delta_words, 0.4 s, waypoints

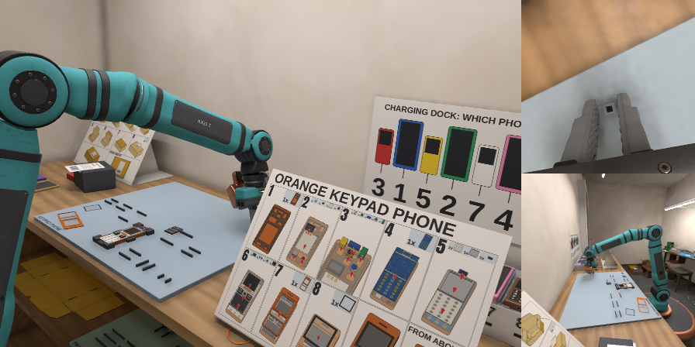R 24 461 1031, 14 97 -19, -80 0 -59, 19. Base. Camera 496, 1 28 96, 100 -5 0

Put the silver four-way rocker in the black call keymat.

R down 6 B500500500
